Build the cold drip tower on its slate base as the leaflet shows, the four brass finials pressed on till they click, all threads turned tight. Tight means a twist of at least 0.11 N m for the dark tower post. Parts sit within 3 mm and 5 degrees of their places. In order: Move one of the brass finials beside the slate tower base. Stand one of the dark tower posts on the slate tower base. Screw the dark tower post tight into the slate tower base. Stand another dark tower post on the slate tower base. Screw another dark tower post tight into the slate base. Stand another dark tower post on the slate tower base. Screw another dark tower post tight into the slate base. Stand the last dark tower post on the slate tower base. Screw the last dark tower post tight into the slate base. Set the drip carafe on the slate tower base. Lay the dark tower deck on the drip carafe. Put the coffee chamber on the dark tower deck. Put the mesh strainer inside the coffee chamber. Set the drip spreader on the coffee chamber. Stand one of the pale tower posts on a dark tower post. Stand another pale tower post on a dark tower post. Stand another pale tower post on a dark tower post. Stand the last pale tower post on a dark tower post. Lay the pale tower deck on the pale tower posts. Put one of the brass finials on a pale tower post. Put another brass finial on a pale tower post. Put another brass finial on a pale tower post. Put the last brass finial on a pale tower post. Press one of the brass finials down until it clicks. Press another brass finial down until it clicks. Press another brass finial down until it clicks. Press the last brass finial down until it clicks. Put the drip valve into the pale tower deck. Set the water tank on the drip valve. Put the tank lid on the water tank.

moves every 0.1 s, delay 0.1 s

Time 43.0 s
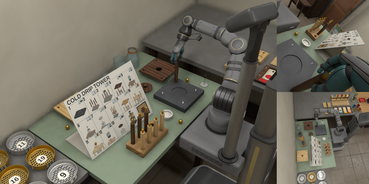C539 R550769642500600500433500426025t513520604i520558606m505558605e617727605

R501500501500503500500m500495500
R500500500500507500500t500504499i499497499m500498499
R499499500500524500500t501514495i498492497m500494497
R499499500500544500500t503523491i498488495m500490495
R500499500501559500500t504525489i498487495m500490495
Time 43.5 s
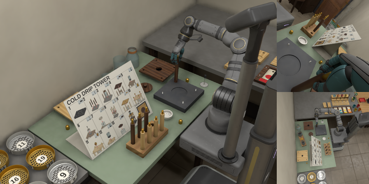C539 R550769642501600500421501438013t512526604i520551605m505552604e619725604

R500499499501564500500t504527488i498486494m499490495
R499498499501564500500t504526488
R499498499500564501500t504524490i497487495
R499497500500564501500t505522491i497489496m500491496
R499498500500563501500t505518493i497491496m501493497
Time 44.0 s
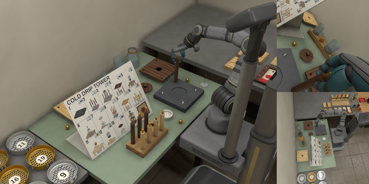C539 R550769642501600500404501529011t511527604i521551605m504552604e624708579

R499499501500560500500t505515495i498491497m501494498e453476448
R499500501500556500500t504513495i498492497m500495498
R499499500500554500500t504512496m500496498
R499499500501555500500t503511496
R500499501501557500500t504514495i498491497m500495498
